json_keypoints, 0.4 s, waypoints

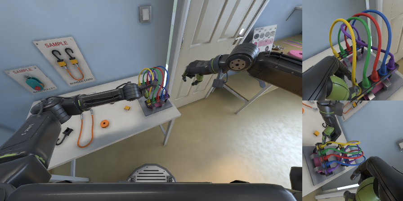R 502 -195 1062, 30 -7 -95, 55 83 11, 16, tips 15 25 124, 15 69 125, 6 43 74, -10 40 66, -21 39 59. L 522 16 920, 11 -37 -92, -98 -19 -3, 0, tips 15 -36 124, 16 -57 125, 7 -44 65, -9 -41 57, -21 -40 53. Base. Head 0 50. Camera 100 -1 1393, 64 0 -77, 0 -100 0
{"right": {"points": [465.9, -187.5, 1176.3, 491.8, -210.0, 1059.9, 511.3, -180.6, 1064.0], "thumb": [15.3, 25.2, 124.3], "index": [15.1, 68.5, 125.2], "middle": [5.9, 43.0, 73.7], "ring": [-9.8, 40.2, 65.9], "little": [-21.0, 39.2, 59.1]}, "left": {"points": [509.8, 60.2, 1031.3, 512.6, 14.0, 920.1, 532.2, 17.9, 920.8], "thumb": [15.2, -36.2, 123.9], "index": [15.9, -57.3, 125.1], "middle": [6.7, -44.1, 65.3], "ring": [-9.5, -41.0, 57.5], "little": [-21.2, -40.0, 52.5]}, "base": [0.0, 0.0, 0.000], "head": [0.000, 0.874]}

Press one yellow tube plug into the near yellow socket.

{"right": {"points": [466.2, -187.4, 1176.1, 492.1, -210.0, 1059.7, 511.6, -180.5, 1063.8], "thumb": [15.5, 24.6, 124.3], "index": [14.7, 68.4, 125.4], "middle": [6.2, 43.2, 73.7], "ring": [-9.9, 40.5, 65.6], "little": [-21.2, 39.2, 58.6]}, "left": {"points": [508.7, 62.7, 1022.3, 510.9, 16.8, 911.0, 530.5, 20.7, 911.6], "thumb": [19.9, -68.3, 107.5], "index": [22.9, -25.2, 107.9], "middle": [6.7, -45.1, 63.3], "ring": [-10.5, -42.0, 56.5], "little": [-21.5, -41.8, 50.9]}, "base": [-0.1, 0.0, 0.000]}
